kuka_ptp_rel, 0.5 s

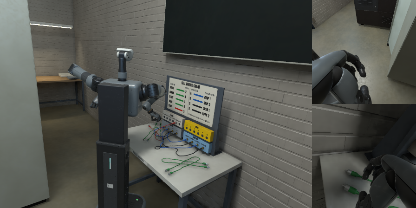R joints 80 23 -110 48 -109 71 -30, 655 -159 48, 30 4 -95, 3 -100 -3, 13, tips 17 25 107, 26 67 109, 6 43 75, -13 41 67. L joints 100 92 -123 110 -88 90 40, 373 417 223, 23 44 -86, 97 -4 24, 8, tips 17 -29 107, 25 -64 108, 6 -43 74, -13 -40 67. Torso joints 744. Base. Camera -1290 -512 807, 95 18 -27, 20 -98 6

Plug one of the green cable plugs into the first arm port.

R: PTP_REL {A1 -7.78, A2 -12.97, A3 0.27, A4 -24.01, A5 -1.52, A6 -2.60, A7 -7.91}
R: GRIP(13.5)
L: PTP_REL {A1 0.05, A2 0.03, A3 0.01, A4 0.16, A5 -0.02, A6 0.05, A7 0.16}
L: GRIP(8.1)
